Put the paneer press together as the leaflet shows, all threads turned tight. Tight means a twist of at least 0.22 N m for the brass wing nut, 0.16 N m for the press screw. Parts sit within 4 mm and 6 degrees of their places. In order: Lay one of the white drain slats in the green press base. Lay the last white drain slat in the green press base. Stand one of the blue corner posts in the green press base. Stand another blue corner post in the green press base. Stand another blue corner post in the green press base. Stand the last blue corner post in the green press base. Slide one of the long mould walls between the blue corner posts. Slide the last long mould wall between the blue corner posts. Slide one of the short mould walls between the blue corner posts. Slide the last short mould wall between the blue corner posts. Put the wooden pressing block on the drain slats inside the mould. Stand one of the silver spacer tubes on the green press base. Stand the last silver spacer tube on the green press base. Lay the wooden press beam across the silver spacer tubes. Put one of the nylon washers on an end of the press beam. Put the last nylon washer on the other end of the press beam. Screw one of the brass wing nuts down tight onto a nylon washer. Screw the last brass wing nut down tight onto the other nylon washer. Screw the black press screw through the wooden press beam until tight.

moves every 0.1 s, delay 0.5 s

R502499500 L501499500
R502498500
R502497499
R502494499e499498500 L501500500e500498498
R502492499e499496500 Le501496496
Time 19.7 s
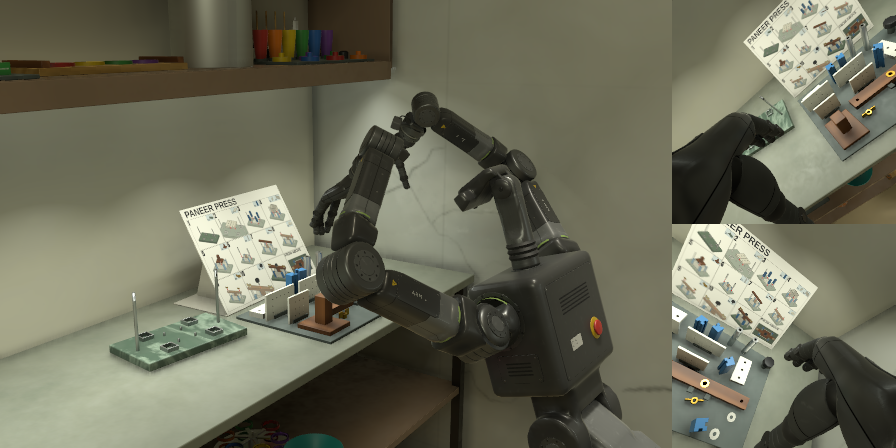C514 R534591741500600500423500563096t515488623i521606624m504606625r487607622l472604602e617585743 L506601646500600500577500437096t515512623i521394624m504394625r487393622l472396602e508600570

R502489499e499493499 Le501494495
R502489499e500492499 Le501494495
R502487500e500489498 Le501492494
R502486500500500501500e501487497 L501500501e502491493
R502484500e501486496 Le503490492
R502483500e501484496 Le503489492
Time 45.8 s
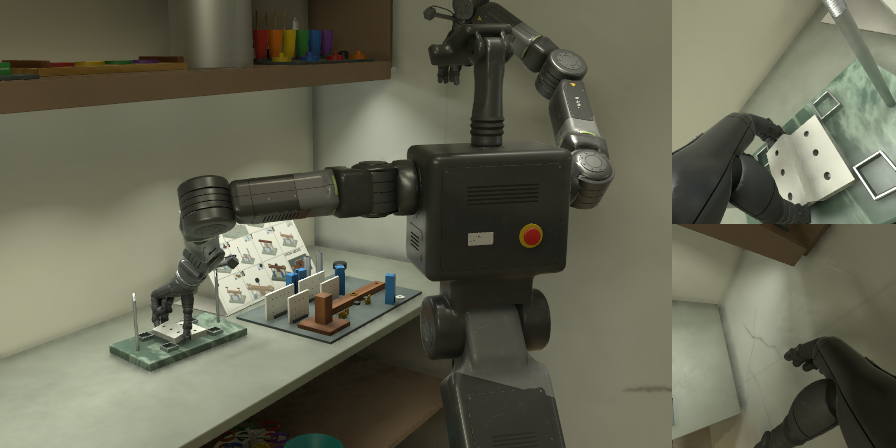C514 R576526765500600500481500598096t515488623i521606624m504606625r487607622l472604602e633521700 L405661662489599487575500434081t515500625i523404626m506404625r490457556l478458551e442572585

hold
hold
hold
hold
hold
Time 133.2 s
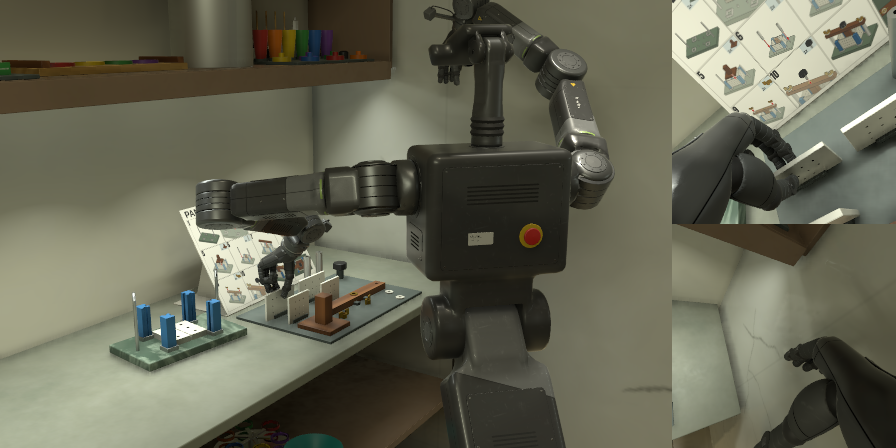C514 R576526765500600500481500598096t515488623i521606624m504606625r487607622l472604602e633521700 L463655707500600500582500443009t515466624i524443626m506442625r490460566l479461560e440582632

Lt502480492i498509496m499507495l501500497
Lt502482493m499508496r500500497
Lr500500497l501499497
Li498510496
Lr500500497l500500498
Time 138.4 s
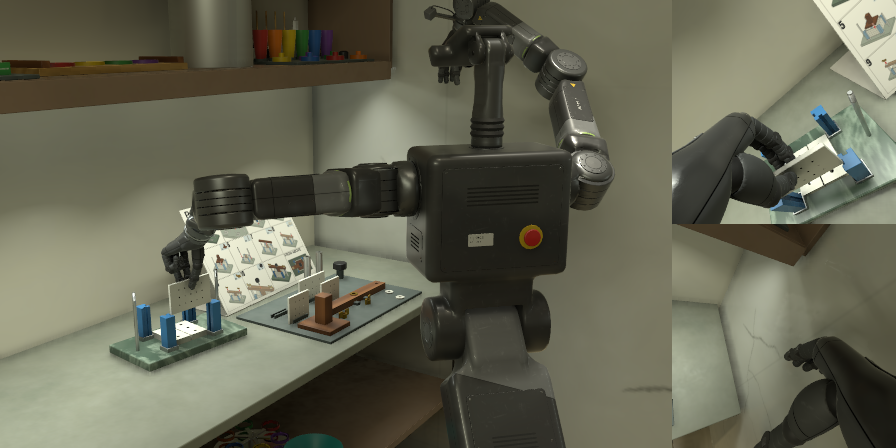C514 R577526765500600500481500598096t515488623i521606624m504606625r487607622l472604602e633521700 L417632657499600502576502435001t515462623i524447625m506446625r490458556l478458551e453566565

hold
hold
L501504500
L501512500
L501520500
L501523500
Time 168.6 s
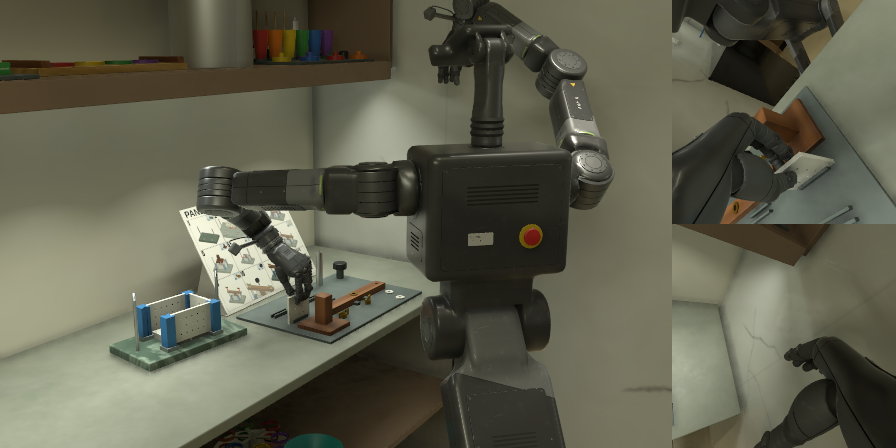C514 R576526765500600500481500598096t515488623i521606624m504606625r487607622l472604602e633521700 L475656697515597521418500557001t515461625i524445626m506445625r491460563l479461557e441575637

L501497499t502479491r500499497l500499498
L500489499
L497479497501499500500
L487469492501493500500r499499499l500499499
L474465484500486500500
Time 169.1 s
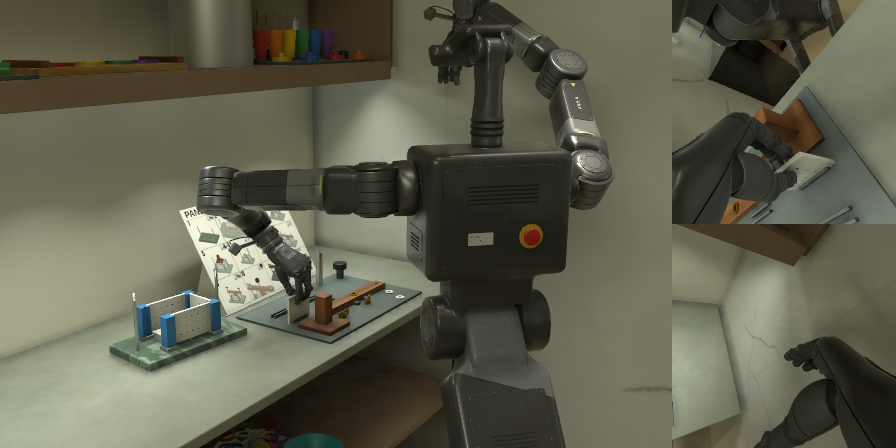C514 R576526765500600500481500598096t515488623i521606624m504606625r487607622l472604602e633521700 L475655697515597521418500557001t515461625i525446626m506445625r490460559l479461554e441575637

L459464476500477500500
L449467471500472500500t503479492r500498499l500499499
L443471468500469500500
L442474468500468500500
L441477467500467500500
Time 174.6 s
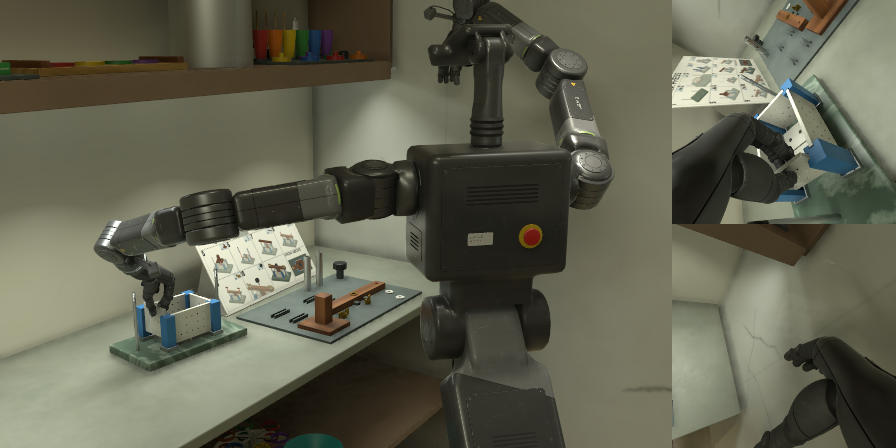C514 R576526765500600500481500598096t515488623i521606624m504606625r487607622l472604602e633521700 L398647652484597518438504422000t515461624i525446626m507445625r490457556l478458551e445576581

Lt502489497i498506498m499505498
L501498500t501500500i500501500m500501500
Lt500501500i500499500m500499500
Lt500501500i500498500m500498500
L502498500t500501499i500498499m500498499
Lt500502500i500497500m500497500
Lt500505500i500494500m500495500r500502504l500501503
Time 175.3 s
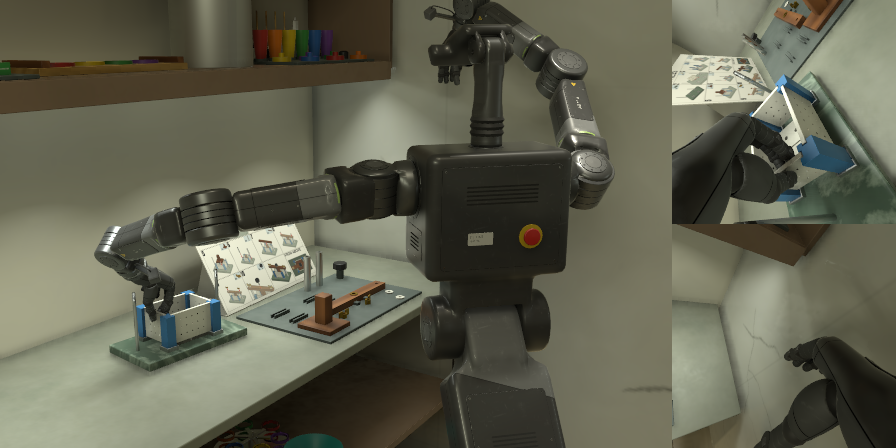C514 R577526765500600500481500598096t515488623i521606624m504606625r487607622l472604602e633521700 L398649652484597518438505422001t515461625i525446626m507445625r490457556l478458551e444576582

L501498500t500504500i499495500m499496500r500501503
L501491500m499498500r500502507l501502506
L501481500l500501503
L501466500r500500504l500500503
L503455501t500501500i500499500m500499500r500500502l500500502
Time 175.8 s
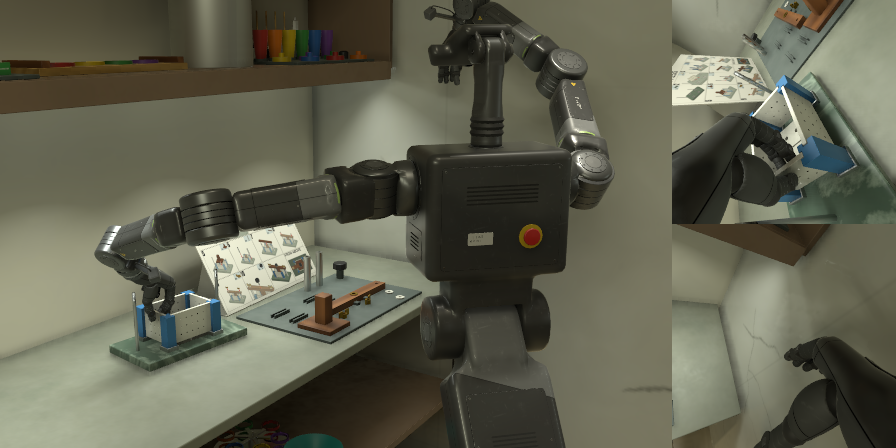C514 R577526765500600500481500598096t515488623i521606624m504606625r487607622l472604602e633521700 L399649652484597518438504422007t515464625i525443625m507442625r490457556l478458551e444576582

L515454504499506499500t500507500i500493500m500494500r500500502
L532461510498514498500t500512500i500488500m500488500
L549475516497522498500t500511500i500489500m500489500l501500501e498500505
L561488520496528498500t500507500r500500501
L567497522495531498500
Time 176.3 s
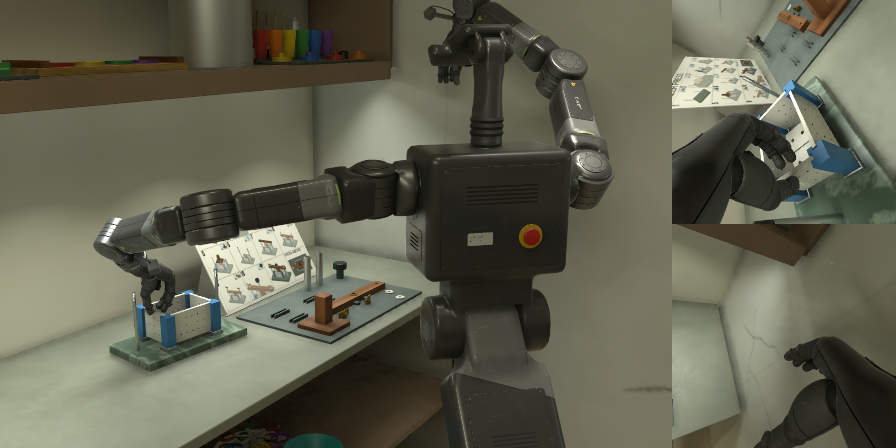C514 R576526765500600500481500598096t515488623i521606624m504606625r487607622l472604602e633521700 L398643652484597518438505422015t515468624i524438625m506438625r490459563l478460556e445575580

L570500522495532498500l500501501
L569499522495531499500
L570499522495531499500
L569499523495531500500
L569500522495531500500
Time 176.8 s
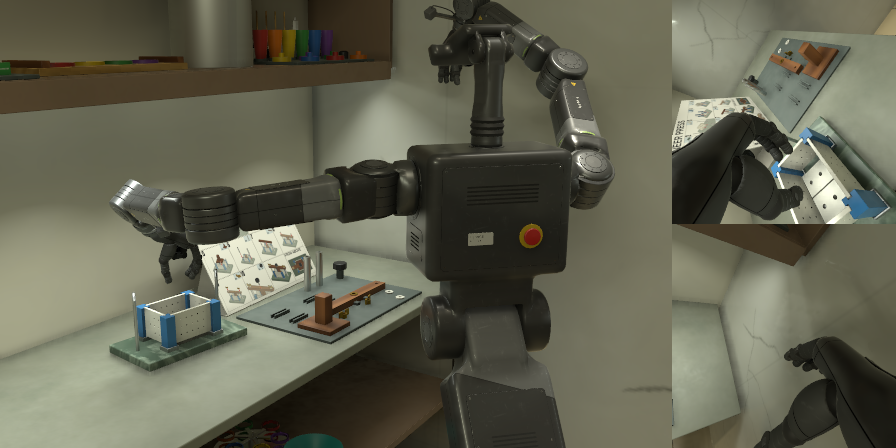C514 R577526765500600500481500598096t515488623i521606624m504606625r487607622l472604602e633521700 L415627658491598518420504440039t515480625i524426625m507426625r490459566l479460559e445574579

L569502522495530501500
L570504522495530501500
L568510521496530502500e500497568
L565517520496529502500e507498572
L555524517497524502500e511499565
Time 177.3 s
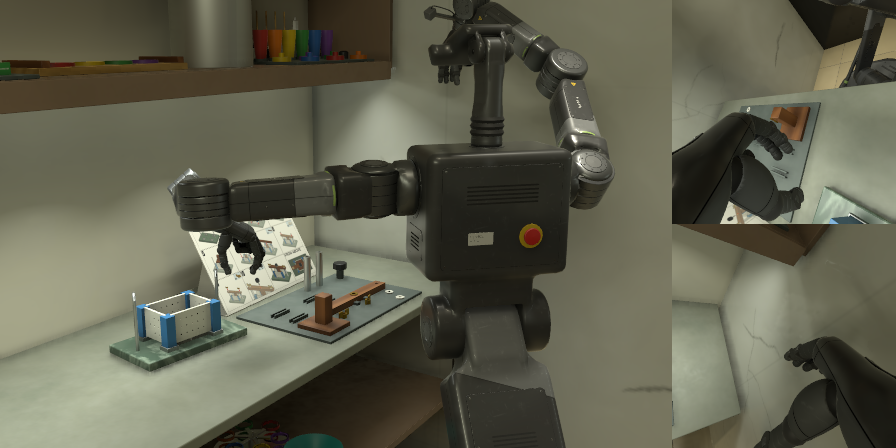C514 R577526765500600500481500598096t515488623i521606624m504606625r487607622l472604602e633521700 L448628670500599511401502489041t515481625i524425625m507425625r490459566l478461560e440572592

L544529513498519501500
L528528507499512501500
L514524502500506500500
L504515500
L501506499
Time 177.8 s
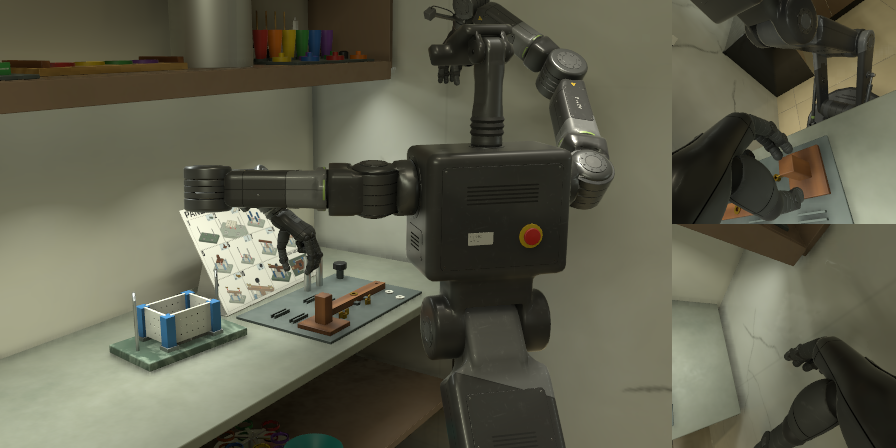C514 R577526765500600500481500598096t515488623i521606624m504606625r487607622l472604602e633521700 L480632682501600503408500539041t515481625i524425625m507425625r490459566l478461560e438570622

hold
hold
L502507500
L502515500500501500500
L501520499
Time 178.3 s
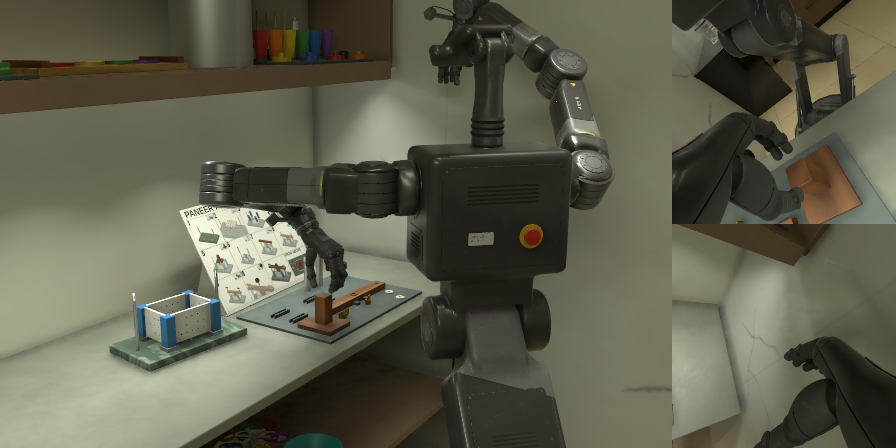C514 R576526765500600500481500598096t515488623i521606624m504606625r487607622l472604602e633521700 L492644687500600500417500556041t515481625i524425625m507425625r490459566l478461560e441573639

L500516499t500496500i500503500m500503500
L501510499t500491500i500509500m500509500
L501504499t500487500i500512500m500512500
Lt500494500i500506500m500506500
Lt501494498i499501499m500500499r500500499l501499499
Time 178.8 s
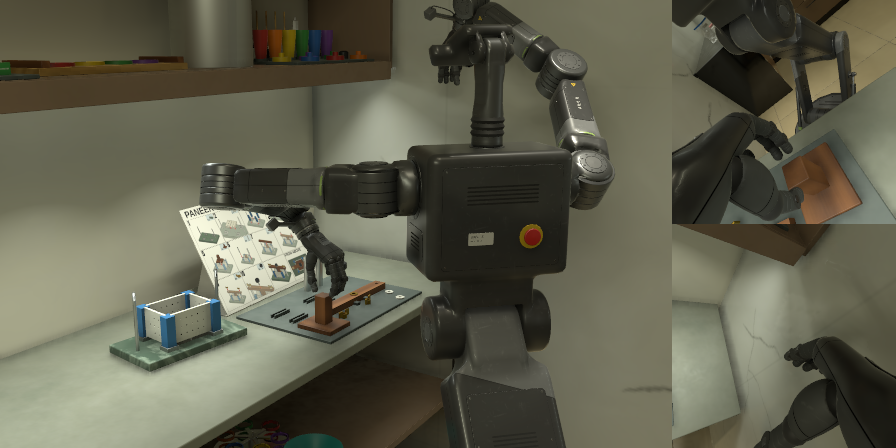C514 R577526765500600500481500598096t515488623i521606624m504606625r487607622l472604602e633521700 L493648687500600500417500556041t515481625i524425625m507425625r490459566l478461560e442574640

Lt502485495i498504498m499504497r500500497l501499498
Lt502477492i498509497m499508496l501500497
Lt502479493m499509496r500500497l501500497
Lt502479494i499513497m500512496r500500497
Lr500500497l500500498
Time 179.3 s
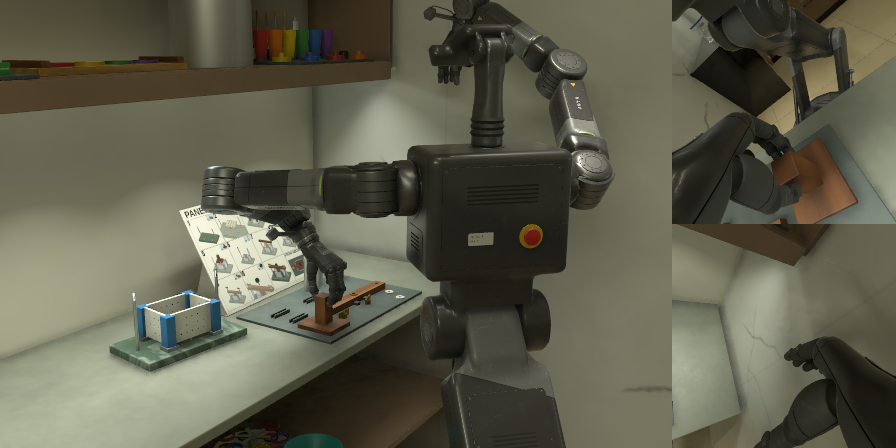C514 R577526765500600500481500598096t515488623i521606624m504606625r487607622l472604602e633521700 L493652687501600500418500557028t515476625i524432626m507432626r490459566l478461560e442576641

L502499498r500500497l500500498
L501499498
Lt502477493i499511497m499510497r500499497l500499498
hold
hold
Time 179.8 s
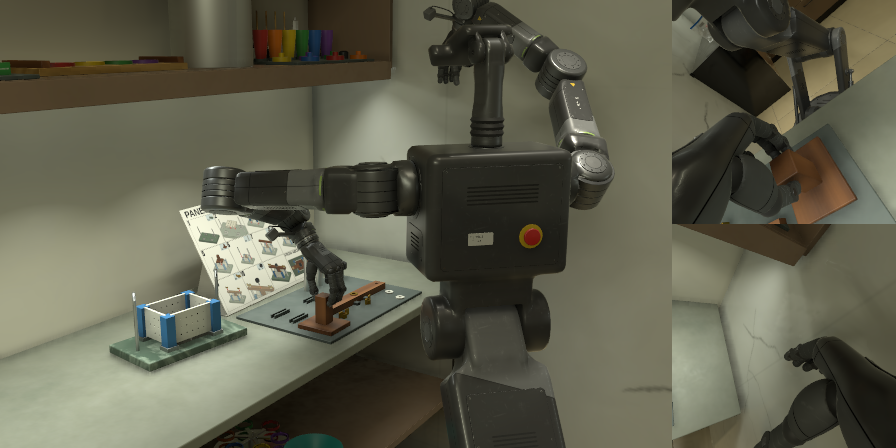C514 R576526765500600500481500598096t515488623i521606624m504606625r487607622l472604602e633521700 L492653687501600500417501556027t515473624i523431625m506432625r490459562l479461556e442576641

L499489499500499501500m500510496r499499498l500499498
L496479498500497501500
L487467497500493500500
L477461494500488500500
L463456492500482500500e488487458
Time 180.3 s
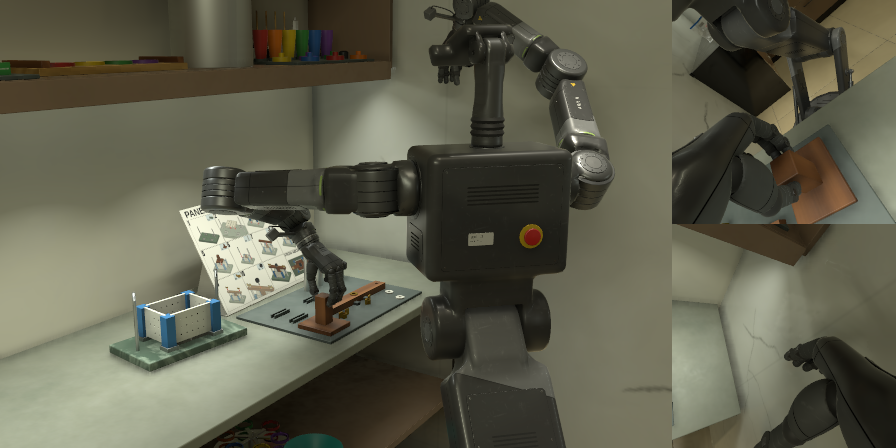C514 R576526765500600500481500598096t515488623i521606624m504606625r487607622l472604602e633521700 L492653686500600500417500556026t515474624i524432625m506432625r490459558l479460553e442576641

L454456489500477500500e489488450
L446457488500473500500
L443460488500472500500
L440463488500471500500
L439467488500470501500
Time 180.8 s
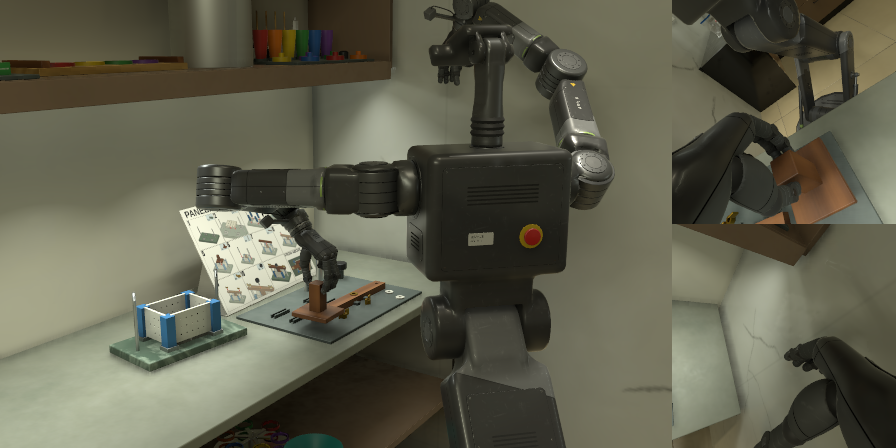C514 R577526766500600500481500598096t515488623i521606624m504606625r487607622l472604602e633521700 L487642685500600500413500549026t515474624i524432625m507432625r490458556l478459551e440573633

L437471487499469501500
L436475486499469501500
L435481486500468500500
L434487486500467501500
L434499486500467501500e503504488
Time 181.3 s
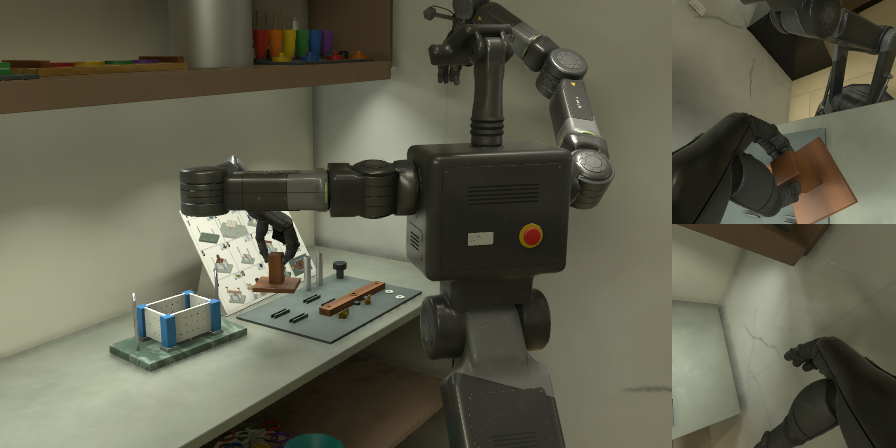C514 R576526765500600500481500598096t515488623i521606624m504606625r487607622l472604602e633521700 L462623679501600500400501508026t515474624i524432625m507432625r490458556l478459551e438570609

L439511487500470501500e503504493
L452526490500477501500e502504496
L469533494500484501500e501501499
L484533497e501500501
L494525499500497501500e501500502
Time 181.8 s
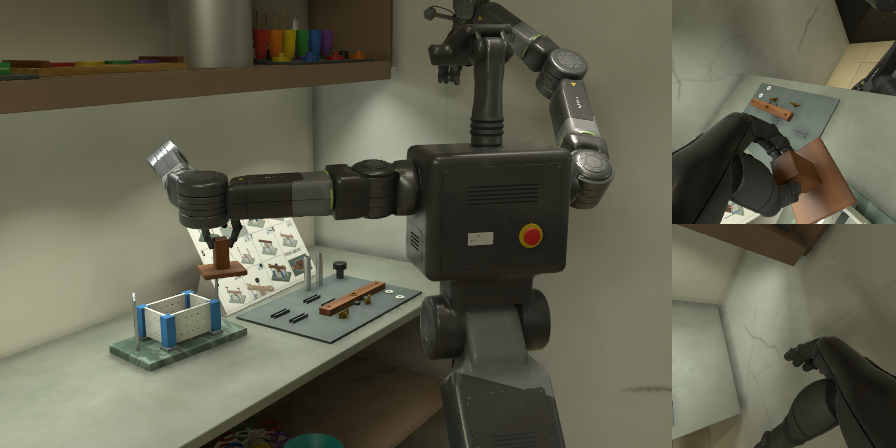C514 R576526765500600500481500598096t515488623i521606624m504606625r487607622l472604602e633521700 L430612671501600500411501455026t515474624i524432625m507432625r490458556l478459551e440571595

L500514500500499501500e500501502
hold
hold
hold
hold
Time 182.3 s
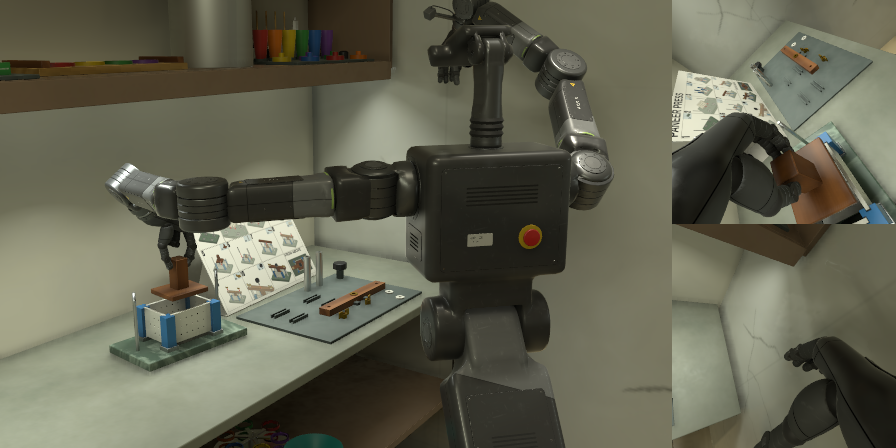C514 R576526765500600500481500598096t515488623i521606624m504606625r487607622l472604602e633521700 L409624665501600500432500426026t515474624i524432625m507432625r490458556l478459551e440572593

L501498500
L501498501
hold
hold
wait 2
L501499500
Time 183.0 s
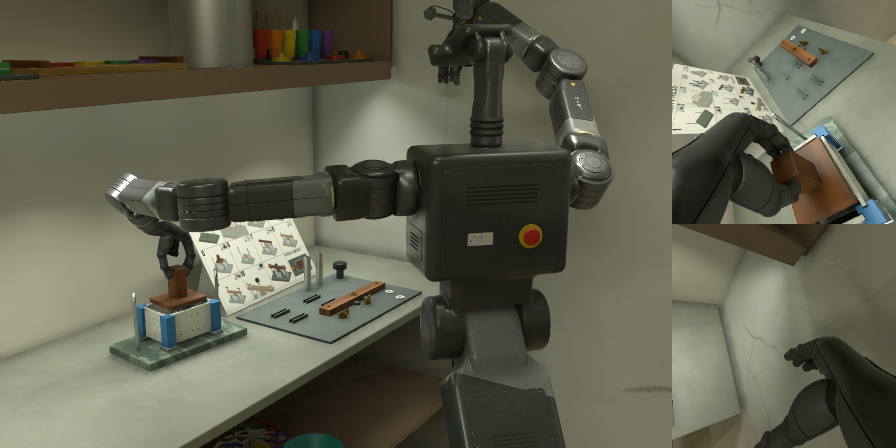C514 R576526765500600500481500598096t515488623i521606624m504606625r487607622l472604602e633521700 L408628665500600500433500426026t515474624i524432625m507432625r490458556l478459551e440573593

L501501501499499501500
L501503500
L501504500
L501504499
L501504500
L502504500
L502502500
